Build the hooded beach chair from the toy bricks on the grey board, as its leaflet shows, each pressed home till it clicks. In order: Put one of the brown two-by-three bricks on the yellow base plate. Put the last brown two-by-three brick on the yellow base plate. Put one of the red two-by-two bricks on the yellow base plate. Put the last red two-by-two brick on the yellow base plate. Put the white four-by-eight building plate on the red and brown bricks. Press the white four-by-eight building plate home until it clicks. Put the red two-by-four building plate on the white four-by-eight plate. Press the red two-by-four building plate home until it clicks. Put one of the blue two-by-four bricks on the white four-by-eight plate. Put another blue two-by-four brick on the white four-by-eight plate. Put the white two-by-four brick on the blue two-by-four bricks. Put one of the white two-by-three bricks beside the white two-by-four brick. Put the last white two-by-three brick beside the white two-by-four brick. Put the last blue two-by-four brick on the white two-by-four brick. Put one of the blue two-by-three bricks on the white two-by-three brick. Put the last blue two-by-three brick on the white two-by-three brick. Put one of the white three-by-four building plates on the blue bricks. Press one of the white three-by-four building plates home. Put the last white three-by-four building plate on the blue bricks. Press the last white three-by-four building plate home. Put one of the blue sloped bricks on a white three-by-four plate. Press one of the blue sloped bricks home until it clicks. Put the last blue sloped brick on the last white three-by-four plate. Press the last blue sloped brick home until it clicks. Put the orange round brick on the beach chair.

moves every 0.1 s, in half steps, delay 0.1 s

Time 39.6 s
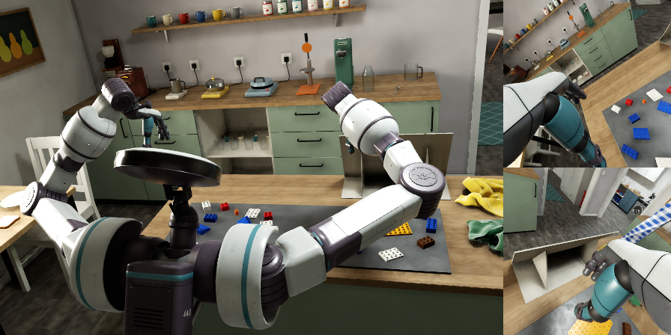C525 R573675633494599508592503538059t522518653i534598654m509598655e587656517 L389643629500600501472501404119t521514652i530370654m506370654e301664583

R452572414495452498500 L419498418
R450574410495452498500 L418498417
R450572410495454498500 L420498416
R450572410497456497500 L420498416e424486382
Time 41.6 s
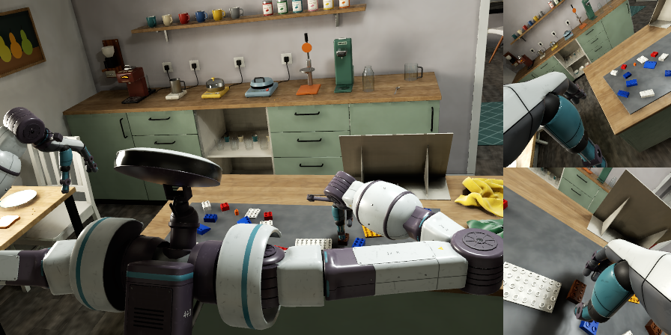C525 R546726586500600500533500594059t522518653i534598654m509598655e601673463 L339643576500600500472500404119t521514652i530370654m506370654e260659498

R499528507498502501500
R499524503
R500522500
R499518498
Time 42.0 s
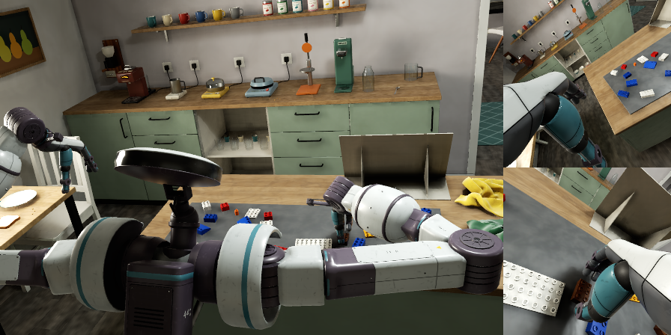C525 R546731587500600499534501594059t522518653i534598654m509598655e601675464 L340643576500600500472500404119t521514652i530370654m506370654e260659498

R500514500t500501500i500499500m500499500
Rt500505500i500495500m500495500
R500502500t500508500i500492500m500492500
Rt500510500i500490500m500490500
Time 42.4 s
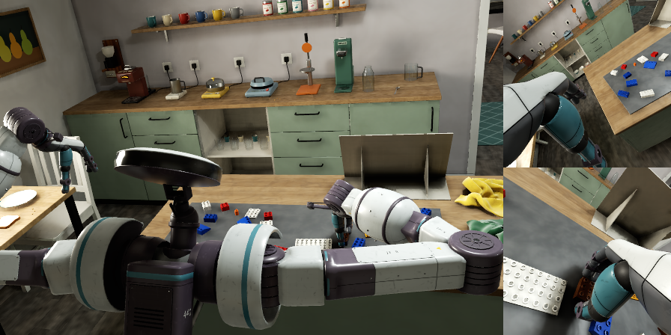C525 R546733587500600499534501594050t522522653i534593654m509593655e601675464 L340643577500600500472500404119t521514652i530370654m506370654e260659498

Rt500501500i500499500m500499500
Rt500504499i500499500m500499499
Rt500510498i499497499m500497498
Rt501513498i499494499m500494498
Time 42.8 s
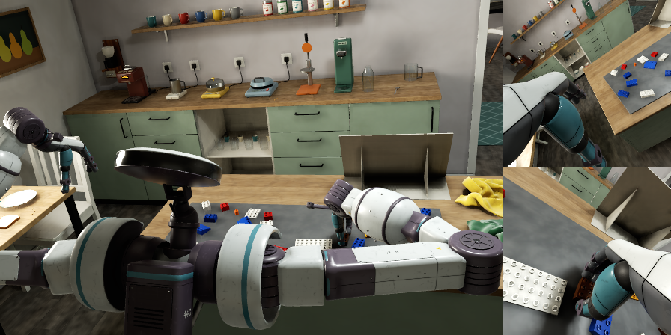C525 R546733587500600499534501594044t522526653i534591655m509591654e601675464 L340643576500600500472500404119t521514652i530370654m506370654e260659498

R500498500
R500488500t501513498i500493499m500493499
R503474501i500492499m500492499
R510458504500498500500
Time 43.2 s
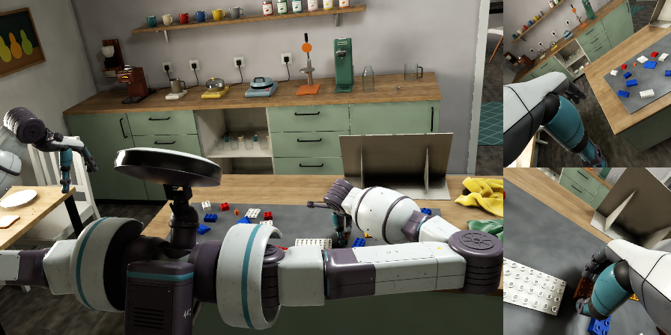C525 R546730587500600500534500594043t522527653i534590654m509590654e601675464 L340643576500600500472500404119t521514652i530370654m506370654e260659498

R523448510500496500500
R551450520500492500500
R577462531500488500500e501482482 L500500500
R596476539500486500500
